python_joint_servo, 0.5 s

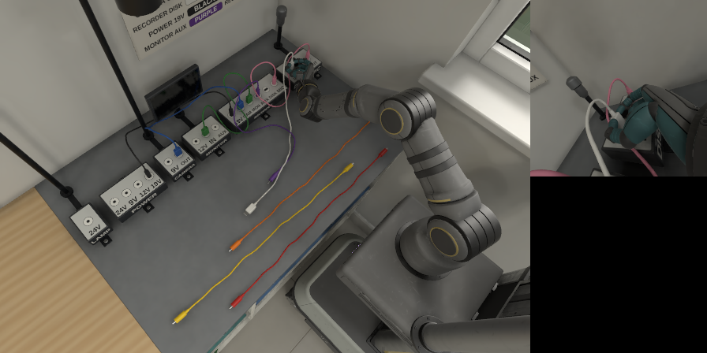R joints 15 60 7 81 38 -47 57, 702 -185 863, 98 1 -22, -1 -100 -7, 6, tips 16 26 91, 15 50 92, 6 38 53. Torso joints 493. Base. Camera 213 452 1655, 29 -34 -90, -69 -72 5
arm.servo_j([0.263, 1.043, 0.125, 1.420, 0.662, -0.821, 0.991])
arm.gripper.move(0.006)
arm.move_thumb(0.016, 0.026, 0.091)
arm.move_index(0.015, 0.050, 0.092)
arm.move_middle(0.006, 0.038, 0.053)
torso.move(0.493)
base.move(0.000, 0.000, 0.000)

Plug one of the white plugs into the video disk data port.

arm.servo_j([0.243, 1.095, 0.112, 1.413, 0.598, -0.926, 1.050])
arm.gripper.move(0.000)
arm.move_thumb(0.018, 0.051, 0.075)
arm.move_index(0.020, 0.027, 0.074)
arm.move_middle(0.005, 0.037, 0.054)
